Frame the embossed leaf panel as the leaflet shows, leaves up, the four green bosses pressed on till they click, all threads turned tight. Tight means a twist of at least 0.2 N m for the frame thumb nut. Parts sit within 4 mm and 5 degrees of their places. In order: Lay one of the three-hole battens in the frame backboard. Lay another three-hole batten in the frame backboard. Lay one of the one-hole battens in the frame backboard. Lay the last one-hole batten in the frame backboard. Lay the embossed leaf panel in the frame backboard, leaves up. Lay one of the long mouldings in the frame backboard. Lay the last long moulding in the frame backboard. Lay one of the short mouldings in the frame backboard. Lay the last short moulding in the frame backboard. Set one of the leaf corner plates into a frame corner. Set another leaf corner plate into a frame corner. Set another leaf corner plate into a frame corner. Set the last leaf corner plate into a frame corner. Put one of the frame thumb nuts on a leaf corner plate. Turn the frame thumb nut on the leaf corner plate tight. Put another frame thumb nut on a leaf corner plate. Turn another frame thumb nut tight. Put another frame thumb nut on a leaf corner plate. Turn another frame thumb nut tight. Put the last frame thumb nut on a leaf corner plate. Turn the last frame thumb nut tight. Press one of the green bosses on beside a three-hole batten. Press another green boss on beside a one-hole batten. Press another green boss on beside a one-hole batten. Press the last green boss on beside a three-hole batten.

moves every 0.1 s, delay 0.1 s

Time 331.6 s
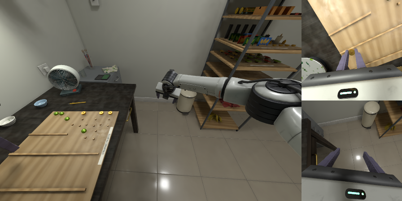C540 R526611385507585552593514466096e569536294 L346612299500600500596500474024e362537228

L460500451500483500500
L461500452499483500500e506500473
L460500452499484501500e505502477
L460501452499485501500e506501481
L460500451500485500500e506501485
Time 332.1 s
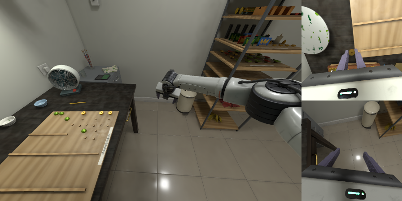C540 R526611385507585552593514466096e569536294 L321612269500600500600500509024e366537209

L460500451500486500500e504501490
L461501453499488501500e503501495
L463501455499489501500
L469500463499492501500
L477500473499496501500
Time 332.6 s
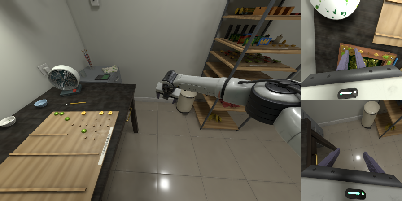C540 R526611385507585552593514466096e569537294 L302613245501600501595499530024e366539207

L487500486
L496499496500500501500
hold
hold
hold
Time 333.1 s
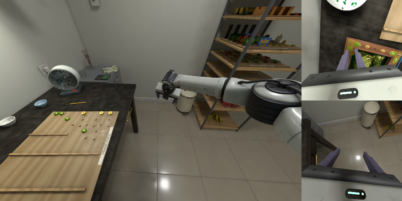C540 R526611385507585552593514466096e569537294 L298612240500600500595500532024e366539208

L496500512
L493501522
L494504519
L496507510
L498507504
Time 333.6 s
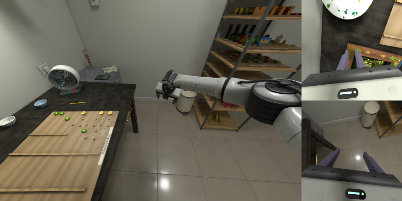C540 R526611385507585552593514466096e569537294 L295614247500600500595500532024e363540216

L500507501
L500506500
L500504499
hold
hold
L500498499
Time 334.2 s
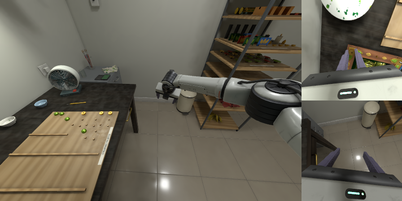C540 R526611385506585552593514466096e569537294 L295616248500600500595500532024e363540217

L501492498
L503491492
L505494485
L506497484
L505498486
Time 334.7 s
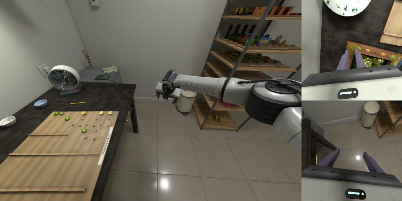C540 R526611385507585552593514466096e569537294 L297613242500600500595500532024e365539210

L503499492
hold
hold
hold
hold
L496500512
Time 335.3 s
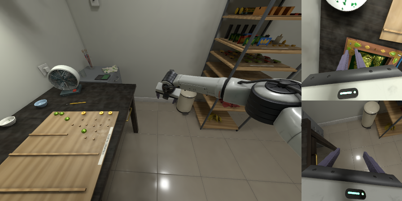C540 R526611385507585552593514466096e569537294 L298612240500600500595500532024e366539209

L492501522
L494504518
L497506509
L498507503
L499508501
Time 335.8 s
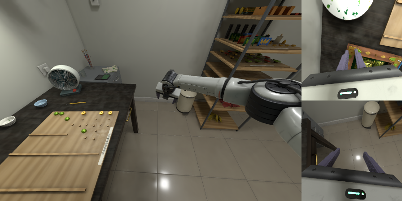C540 R526611385507585552593514466096e569537294 L295614247500600500595500532024e363540217

L500506500
L501504499
hold
hold
L501497499
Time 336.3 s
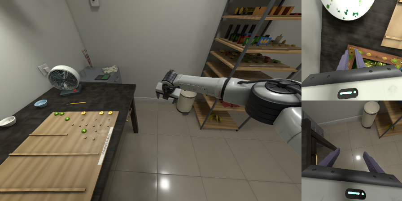C540 R526611385507585552593514466096e569537294 L295616248499600500595501532024e363540217

L501491498
L503491492
L505495486
L505498484
L505498486
